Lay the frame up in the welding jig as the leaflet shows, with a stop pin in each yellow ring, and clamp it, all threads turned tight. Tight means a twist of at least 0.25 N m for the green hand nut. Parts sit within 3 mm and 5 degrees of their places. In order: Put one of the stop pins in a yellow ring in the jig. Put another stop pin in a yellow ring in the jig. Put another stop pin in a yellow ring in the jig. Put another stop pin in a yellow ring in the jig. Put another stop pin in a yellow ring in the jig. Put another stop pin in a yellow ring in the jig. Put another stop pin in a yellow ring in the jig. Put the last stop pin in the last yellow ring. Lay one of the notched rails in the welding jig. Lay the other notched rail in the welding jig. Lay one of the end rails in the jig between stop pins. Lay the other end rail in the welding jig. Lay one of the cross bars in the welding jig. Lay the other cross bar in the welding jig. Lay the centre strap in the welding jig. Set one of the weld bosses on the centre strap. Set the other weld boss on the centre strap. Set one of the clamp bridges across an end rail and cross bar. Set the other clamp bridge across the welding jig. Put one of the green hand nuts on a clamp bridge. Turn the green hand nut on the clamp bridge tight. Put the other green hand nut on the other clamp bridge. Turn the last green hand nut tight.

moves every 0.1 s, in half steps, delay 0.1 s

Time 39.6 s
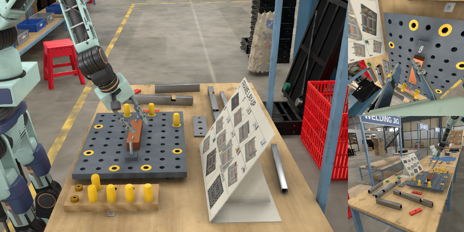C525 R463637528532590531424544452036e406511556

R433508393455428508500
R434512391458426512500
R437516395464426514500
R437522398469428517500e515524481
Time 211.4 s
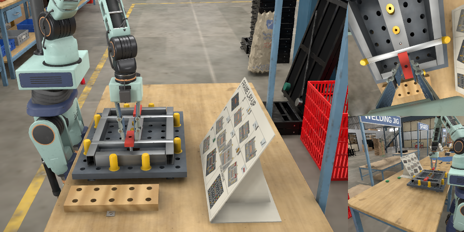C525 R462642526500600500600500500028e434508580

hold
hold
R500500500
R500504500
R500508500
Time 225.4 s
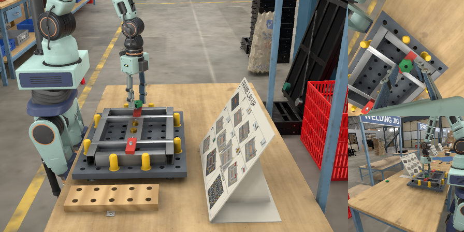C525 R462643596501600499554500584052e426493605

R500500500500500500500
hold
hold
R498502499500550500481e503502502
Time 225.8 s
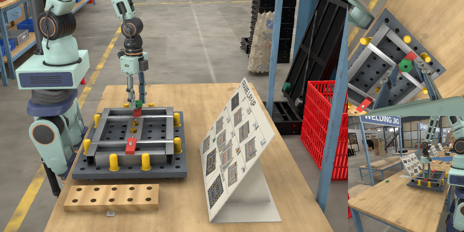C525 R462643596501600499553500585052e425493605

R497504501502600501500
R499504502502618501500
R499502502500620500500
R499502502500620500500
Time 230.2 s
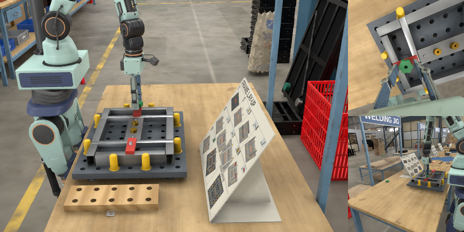C525 R462643596500600499501499400052e432495623

R500500500500382500500
R500500500500382500500
R500500500500384500500e491498474
R500500500500384500500
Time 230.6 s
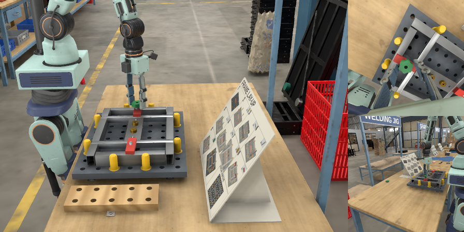C525 R462643596500600499585499447052e429493614

R500500500500382500500
R501500498500382500500
R500500500500382500500
R500500500500384500500
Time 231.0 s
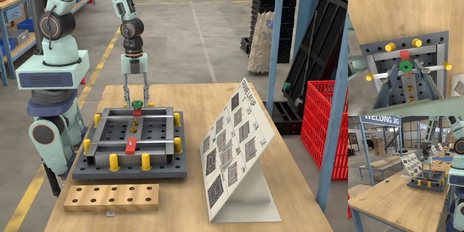C525 R462643596500600500594500533052e427493607

R498500499500392500481
R500500500500428500500
R499500502500470500500
hold
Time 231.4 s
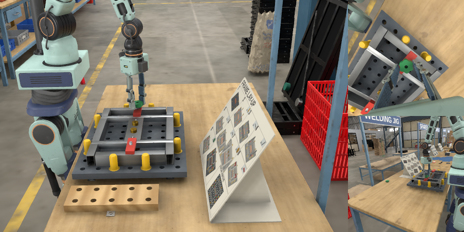C525 R462643596500600500554500584042e425493603

hold
R497500501500550500500
R497500501502600501500
R497500501502620501500
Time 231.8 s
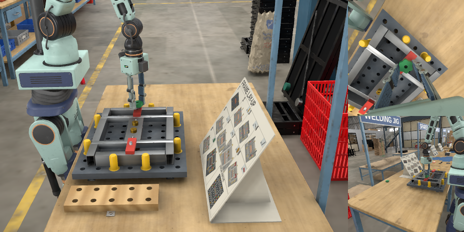C525 R462643596500600500572500570042e426493605

R499500502500622500500
R499500502500620500500e514500536
R499500502500620500500
R499500502500620500500
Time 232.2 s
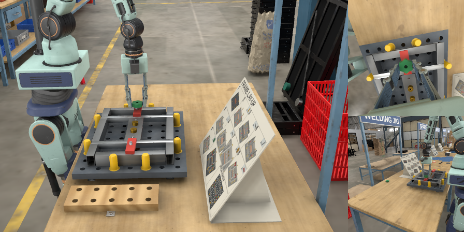C525 R462643596500600500600500498042e428493610

R501500503500620500500
R502500501500620500500
R502502501500620500500
R502502501500620500500
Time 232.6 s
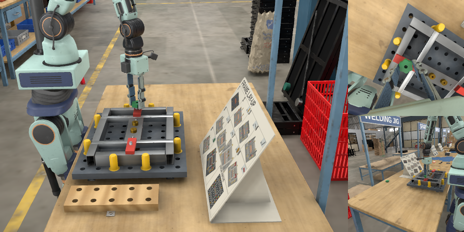C525 R462643596500600499551499414042e431494618

R502502501500618500500e514508536
R502502501500616500500
R503502499500620500500
R501502498500620500500
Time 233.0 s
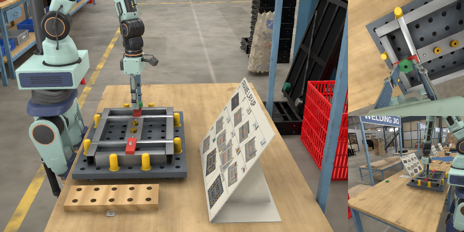C525 R462643596500600499464499407042e434495626

R501502498500618500500e516514540
R501502498500618500500
R501502498500620500500
R499502497500618500500e520518545
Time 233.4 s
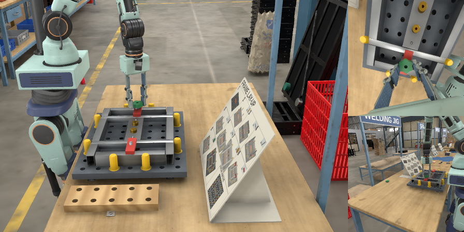C525 R462643596500600500405500469042e437498635

R499502497500618500500
R499502497499618502500
R498502499499620502500
R497502498499620502500
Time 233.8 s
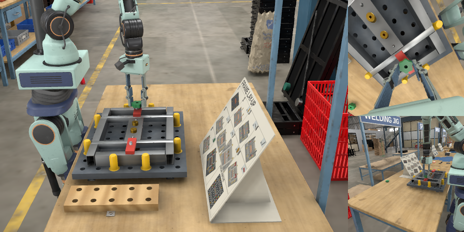C525 R462643596500600500417500555042e440503644

R497502498499618502500e521534551
R497502498499614502500
R497502498501604503500
R496502499501568503500
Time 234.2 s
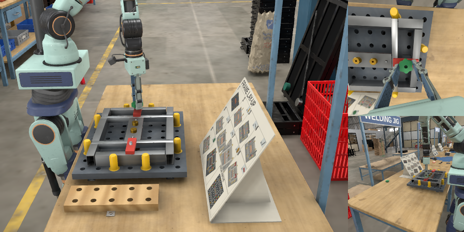C525 R462643596501600500479500598042e443508652

R496502499499520502510
R496502499500458500500
R497502501500408500500e492480470
R500500500500384500500
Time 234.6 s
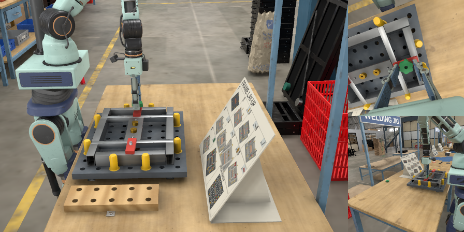C525 R462644596501600499496501600052e444509653

R500500500499380502500
R500498500500380500500
R500500500500382500500
R500500500500382500500
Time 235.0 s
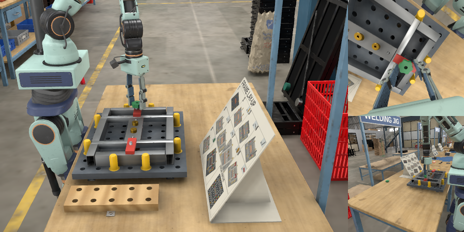C525 R462644596500600500414500551052e440502641

R500500500500382500500
R500498500500384500500e485484463
R500498500500382500500
R502500501500384500500
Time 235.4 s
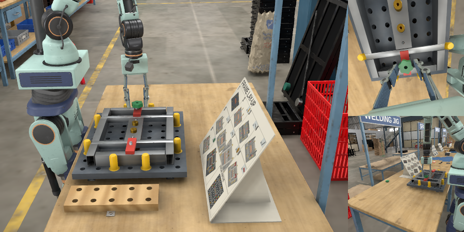C525 R462644596500600499406500465052e436497632

R500500500500382500500
R500500500500382500500
R500500500500384500500
R500500500500382500500
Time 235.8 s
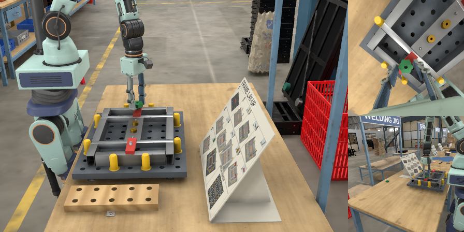C525 R462644596500600500469500405052e433495623

R500500500500384500500
R500500500500384500500e489496473
R500500500500382500500
R500498500500382500500
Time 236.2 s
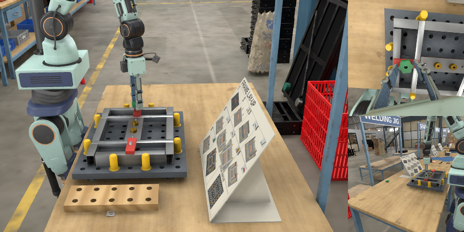C525 R462644596500600500554500416052e431494617

R498498499500382500500
R500500500500384500500
R500502500500382500500
R500500500500382500500
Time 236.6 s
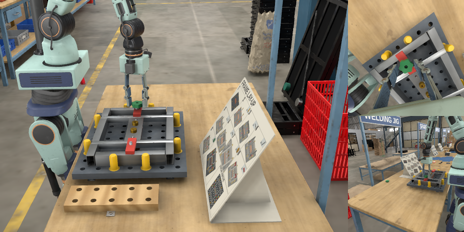C525 R462644596500600500599500489052e428493610

R500500500500384500500
R500500500500384500500e492500477
R500500500500390500481
R500500500500430500500
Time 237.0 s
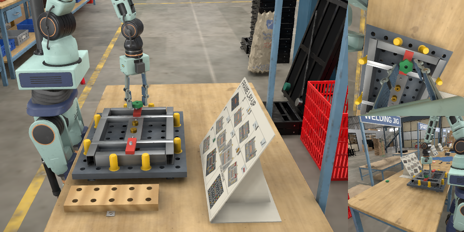C525 R462644596500600500572500570052e426494604

R498500499500468500500
hold
hold
R498500499500550500500
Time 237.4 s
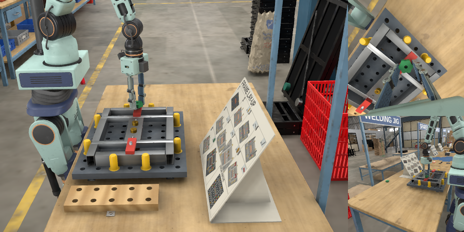C525 R462644596500600500553500585042e426494603

R498500499500600500500
R498500499500620500500
R500502500500620500500
R500502500501620498500e513500534
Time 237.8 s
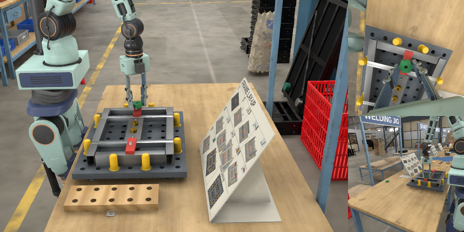C525 R462644596500600500595500531042e428493608

R500502500501622498500
R500502500500618500500
R500502500500616500500
R500502500500618500500
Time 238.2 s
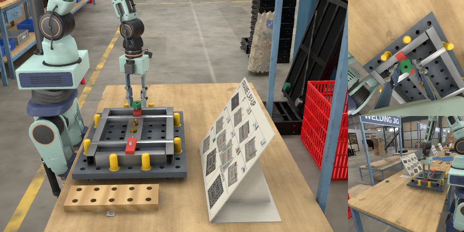C525 R462644596500600500583500445042e430494615

R500502500499618502500
R500502500499620502500
R500502500500618500500
R500502500500618500500
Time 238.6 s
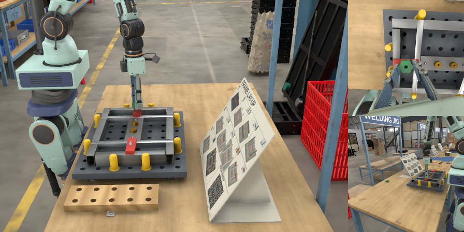C525 R462644596500600500508500400042e432495622

R500502500500618500500e518512541
R500502500500618500500
R500502500500618500500
R501502498500618500500
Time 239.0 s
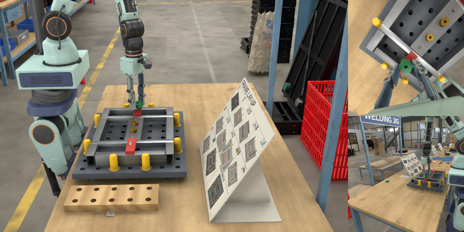C525 R462644596500600499427500431042e436497631

R501502498500616500500
R498502499500618500500e520520545
R498502499500620500500
R498502499500620500500
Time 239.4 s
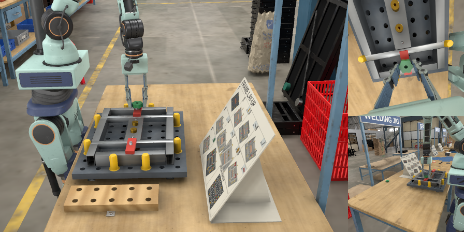C525 R462644596500600500401500514042e439501640

R498504499500618500500
R498504499499618502500e519532550
R498504499499618502500
R498504499501616503500e519536547
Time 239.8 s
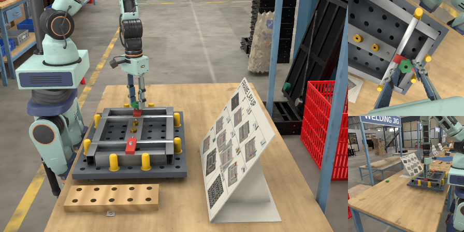C525 R462644596501600500449501586042e442506650

R498504499502604501500
R498504499500568500500
R498504499500520500510
R497502501500460500500
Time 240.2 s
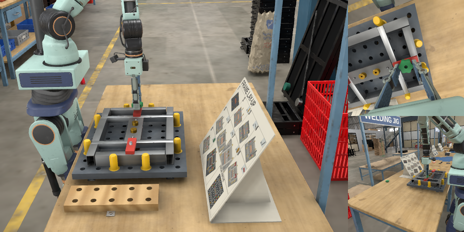C525 R462644596501600500508500600042e444511655

R497502501499408502500e492480473
R500500500500384500500
R500500500500380500500
R500500500500382500500
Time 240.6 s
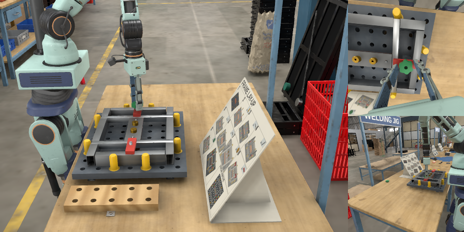C525 R462644596500600500445501583052e442505647

R499500502500380500500e486478461
R500498500500382500500
R500498500500382500500
R500500500500382500500
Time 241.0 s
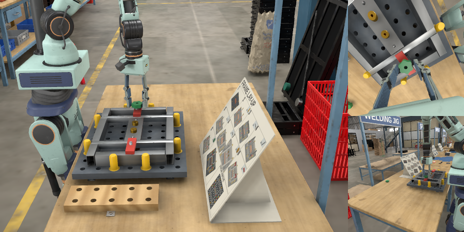C525 R462644596500600500402500520052e439501640

R500500500500384500500
R500500500500382500500
R500500500500382500500
R500500500500384500500
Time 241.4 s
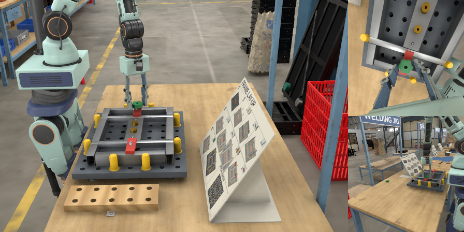C525 R462644596500600500431500428052e435496628

R500498500500384500500
R500498500500382500500e489492470
R500500500500382500500
R500500500500382500500
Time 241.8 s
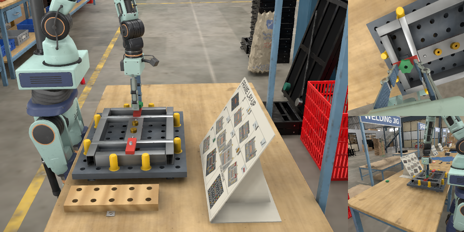C525 R462644596500600500501500400052e433495622

R501500498500382500500
R500500500500384500500
R500500500500384500500
R500500500500384500500
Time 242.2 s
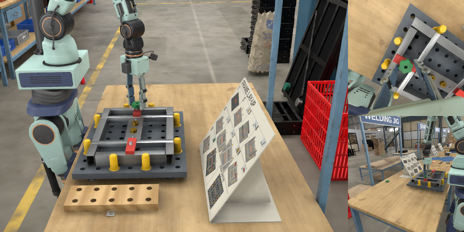C525 R462644596500600500579500438052e431494615

R500500500500384500500
R500500500500384500500e490500476
R500500500500384500500
R500500500500382500500
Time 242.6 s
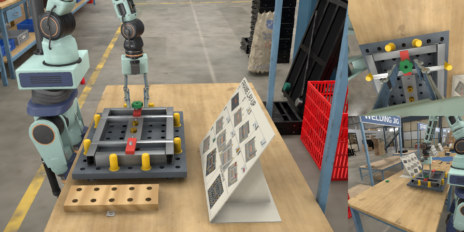C525 R462644596500600500594500533052e428494607

R498500499500390500481
R500500500500428500500
R500500500500472500500
R500500500500492500500
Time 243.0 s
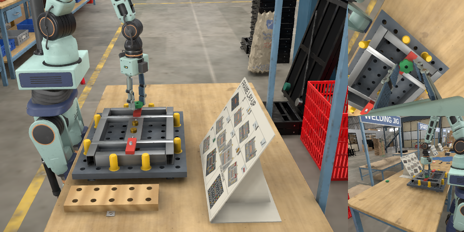C525 R462644596500600499554500584042e426494603

hold
hold
hold
hold
R498500499500550500500
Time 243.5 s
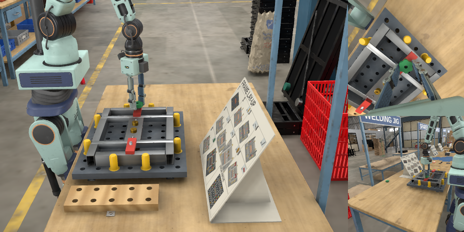C525 R462644596500600500553500585041e426494603

R498500499500600500500
R498500499500618500500
R500500500500622500500
R500500500501620498500
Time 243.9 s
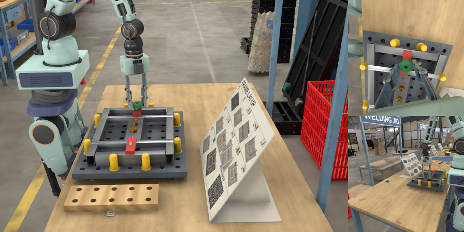C525 R462644596500600500595500530041e427494607

R500500500501618498500
R500502500500620500500e513502534
R500502500500618500500
R500502500500618500500
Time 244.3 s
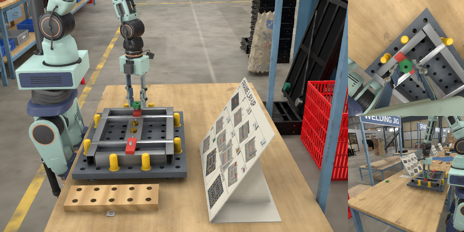C525 R462644596500600500583500444041e430494613

R500502500500618500500
R500502500500618500500
R500502500500616500500e517506539
R500502500500618500500
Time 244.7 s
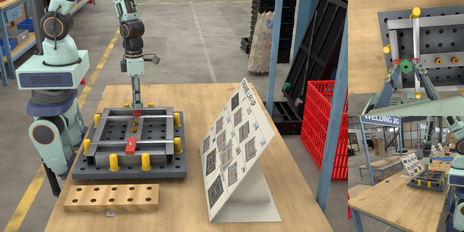C525 R462644596500600500508500400041e432495619

R500502500500618500500
R500502500500620500500
R501502498500618500500
R501502498500618500500
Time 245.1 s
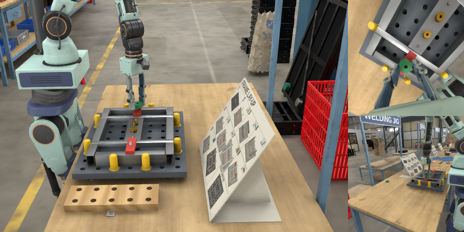C525 R462644596500600499420500440041e436497630

R501502498500618500500e518518544
R499502497500618500500
R498502499500618500500
R498502499500620500500
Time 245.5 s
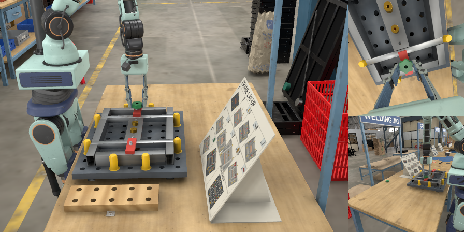C525 R462644596500600500401500514041e438500637

R498502499500618500500e519528547
R498504499500620500500
R498504499502616501500
R498504499502614501500
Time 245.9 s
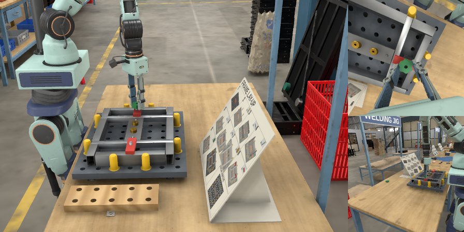C525 R462644596501600500459501591041e442506649

R498504499501604503500e516534540
R498504499501568503500
R498504499502520501511
R497502501500460500500
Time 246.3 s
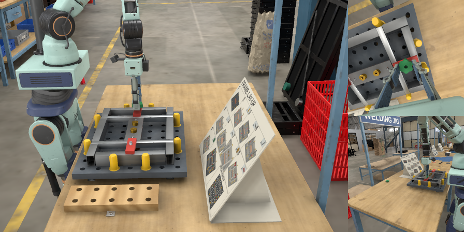C525 R462644596500600499508501600041e444511654

R497502501500408500500
R497500501502384501500e490474462
R498500499500382500500
R500500500500382500500
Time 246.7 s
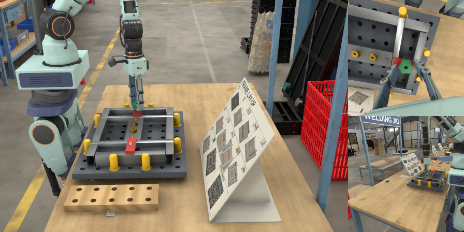C525 R462644596500600500444500583053e442507649

R500500500500382500500
R502500501500380500500
R500500500500382500500
R500500500500382500500
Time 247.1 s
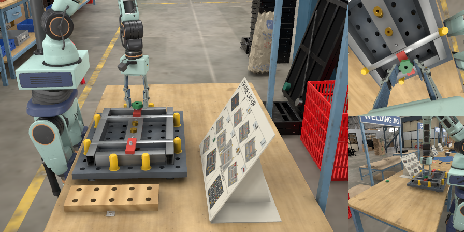C525 R462645596500600500400500509053e439501639

R500500500500382500500e486484464
R500498500500382500500
R499500502500382500500
R500500500500382500500
